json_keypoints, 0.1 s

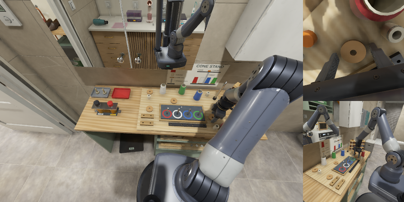R 480 -158 30, 0 0 -100, -98 17 0, 66. Base. Camera 14 170 718, 58 14 -80, 23 -97 0
{"arm": {"points": [480.4, -158.4, 150.1, 522.8, -165.3, 30.0, 437.8, -150.4, 30.1]}, "base": [0.0, 0.0, 0.000]}

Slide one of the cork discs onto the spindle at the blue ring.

{"arm": {"points": [480.9, -158.4, 146.5, 523.4, -165.4, 26.5, 438.5, -150.5, 26.5]}, "base": [0.0, 0.1, 0.000]}
